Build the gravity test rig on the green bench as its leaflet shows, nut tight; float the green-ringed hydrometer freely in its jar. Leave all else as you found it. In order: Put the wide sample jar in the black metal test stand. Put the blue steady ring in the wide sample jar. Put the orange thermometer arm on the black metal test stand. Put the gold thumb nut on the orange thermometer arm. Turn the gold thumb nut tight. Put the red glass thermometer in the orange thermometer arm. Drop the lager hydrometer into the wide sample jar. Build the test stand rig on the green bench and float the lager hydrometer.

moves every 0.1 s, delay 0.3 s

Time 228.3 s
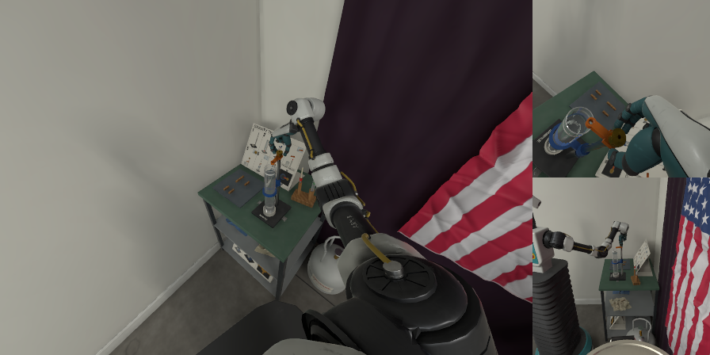C542 R515609411501600500404501528031t515524624i524570625m506569625r490541565l479539559e545590332 E467542

R500497497500483500500
R500497498500484500500
R500498498500484500500
R499498497500487500500
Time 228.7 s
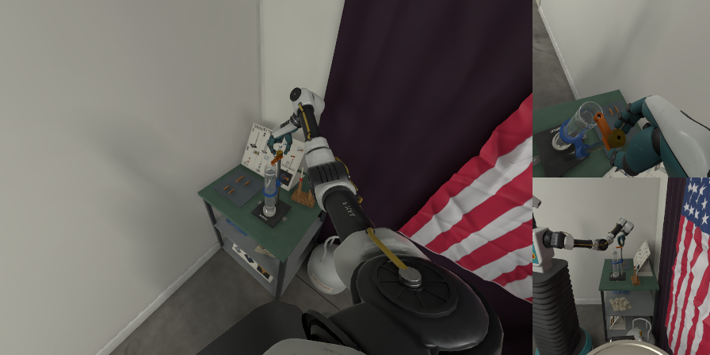C542 R515609411500600500400500503031t515524624i524570625m506569625r490541566l479539559e539579337 E467542

hold
hold
R500498496
hold
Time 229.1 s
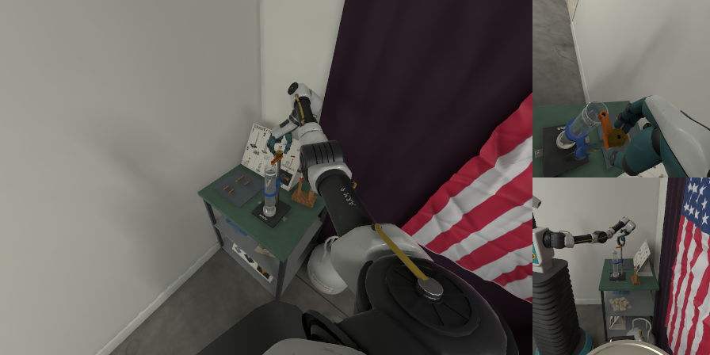C542 R516609411499600500401499486031t515524624i524570625m506569625r490541566l479539559e534566339 E467542

hold
hold
hold
hold
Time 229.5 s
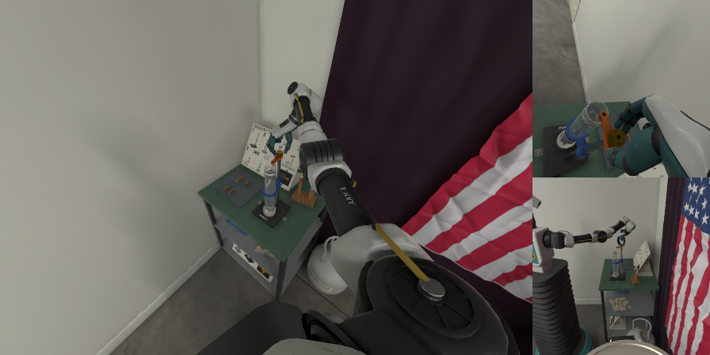C542 R515608411500600500401500486031t515524624i524570625m506569625r490541566l479539559e533567339 E467542

R500498495
hold
hold
hold
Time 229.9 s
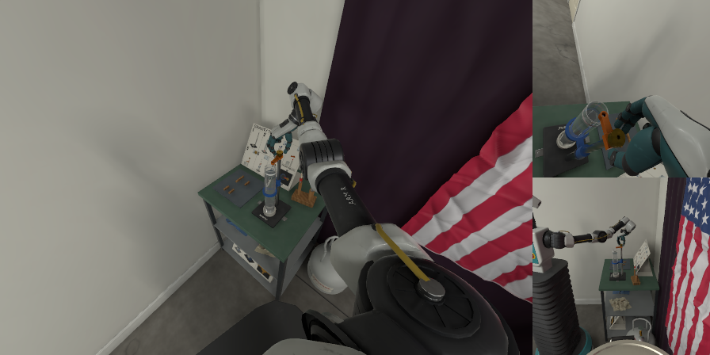C542 R515608411500600500401500486031t515524624i524570625m506569625r490541566l479539559e534568339 E467542

Rt500505500i500496500m501495500
R499498497501503500500
R499498497501510500500i500496500m500495500
R500499497500517499500t500499500i500496500m500497500
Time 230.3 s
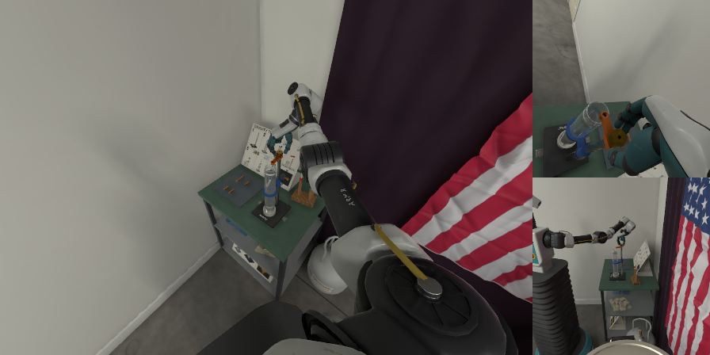C542 R516609411500600500401500486029t515524624i524569625m506568625r490541566l479539559e534568339 E467542

R501498497500520500500t501506499i500498500m500497499
R500498497500521500500t502519495i499493498m500491496r500500498l500501498
R501499497500524500500t504530488i498487495m499486493r500500497l501500497
R500499498500533500500t504530488i498486495m499484493l501501497
